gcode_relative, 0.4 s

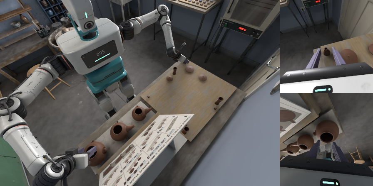R 486 -328 172, -35 23 -91, -55 -84 0, 54. L 289 624 43, 4 71 -71, 100 -5 0, 49. Base. Camera 758 -133 836, -48 27 -84, 60 80 -9

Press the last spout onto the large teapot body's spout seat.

T2 G91 G1 X0.4 Y2.0 Z-6.5 A0.0 B0.0 C0.0 S8.9
